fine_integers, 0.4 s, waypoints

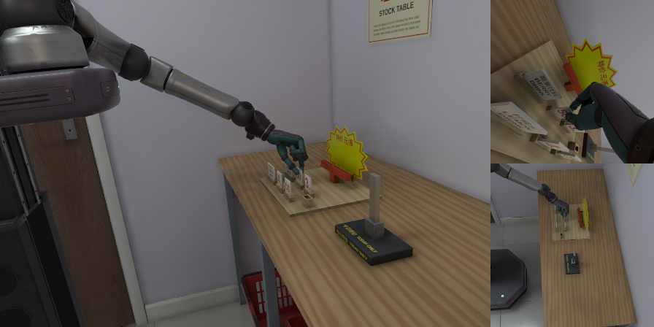R 599 188 824, 10 -51 -86, 100 4 9, 0, tips 15 41 124, 16 55 126, 6 44 69, -10 40 61, -21 40 55. Camera 277 -696 1141, 17 94 -29, 97 -21 -10
59874,18765,82401,18673,18980,-4232,0,1509,4091,12417,1630,5483,12586,642,4366,6869,-970,4012,6137,-2077,3974,5537

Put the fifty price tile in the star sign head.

62707,16458,86427,18840,18648,-4155,0,1675,5169,12026,1832,4397,12125,643,4366,6530,-967,4008,5797,-2104,4028,5249
